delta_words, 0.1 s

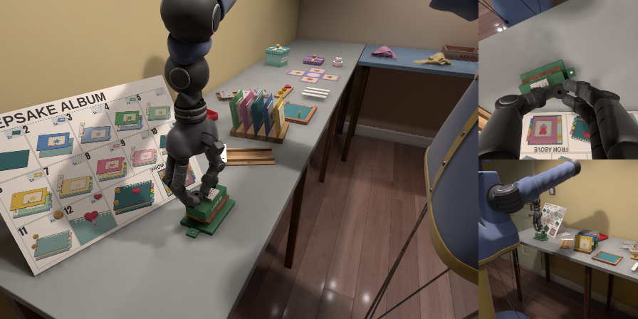R -88 417 524, 0 100 0, -75 0 -66, 15, tips 0 -19 176, 15 18 177, -15 17 177. Base. Camera 509, 1 54 84, 100 -1 0

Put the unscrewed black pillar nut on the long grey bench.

R left 1 up 1 ccw 25 close 14t500516494i500489497m500489496 B500500500
